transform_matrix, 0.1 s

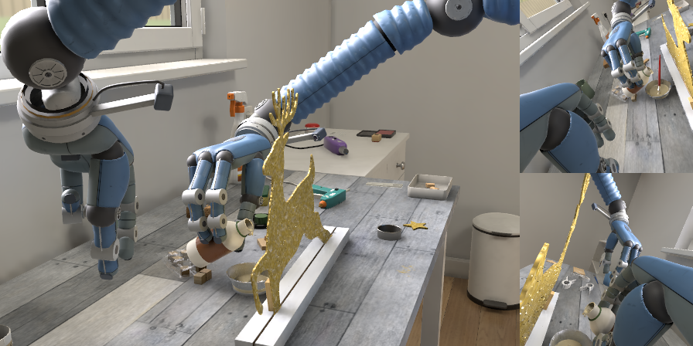R 794 153 96, -11 51 -85, 26 84 47, 43, tips 26 39 198, 42 107 199, 11 108 199, -19 69 90. L 840 402 147, 0 0 -100, -50 87 0, 34, tips 26 -44 198, 42 -105 200, 11 -105 199, -18 -65 106. Camera 352 996 441, 39 -89 -24, -92 -40 -1
right matrix: -0.961 0.255 -0.109 0.794 0.166 0.842 0.513 0.153 0.223 0.475 -0.851 0.096; gripper: 0.043; thumb: 0.026 0.039 0.198; index: 0.042 0.107 0.199; middle: 0.011 0.108 0.199; ring: -0.019 0.069 0.090
left matrix: -0.866 -0.500 -0.002 0.840 -0.500 0.866 0.004 0.402 0.000 0.004 -1.000 0.147; gripper: 0.034; thumb: 0.026 -0.044 0.198; index: 0.042 -0.105 0.200; middle: 0.011 -0.105 0.199; ring: -0.018 -0.065 0.106

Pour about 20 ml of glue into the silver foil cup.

right matrix: -0.961 0.255 -0.108 0.794 0.165 0.841 0.515 0.153 0.222 0.477 -0.851 0.096; gripper: 0.028; thumb: 0.030 0.083 0.184; index: 0.040 0.085 0.193; middle: 0.010 0.090 0.192
left gripper: 0.035; ring: -0.018 -0.064 0.106
